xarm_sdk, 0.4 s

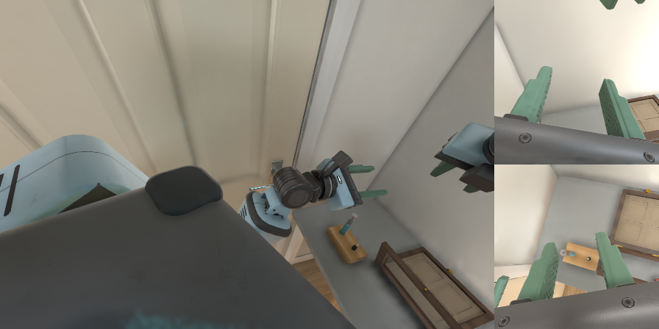R 535 -43 416, 59 4 -81, -4 -100 -8, 40. L 504 61 353, 83 -55 -7, -53 -75 -39, 50. Base. Head 47 40. Camera 93 62 636, 52 56 -64, 73 -68 0
right.set_servo_cartesian([534.8, -43.4, 415.9, -174.1, -35.5, -5.8])
right.set_gripper_position(306)
left.set_servo_cartesian([503.6, 60.9, 352.5, -100.2, -67.0, -114.2])
left.set_gripper_position(389)
base.move(0.0, 0.0, 0.0)
head.move(47.2, 39.9)

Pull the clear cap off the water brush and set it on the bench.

right.set_servo_cartesian([534.8, -43.1, 416.2, -174.1, -35.6, -5.8])
left.set_servo_cartesian([503.7, 61.4, 352.4, -100.2, -67.0, -114.2])
base.move(14.4, -3.4, 6.9)
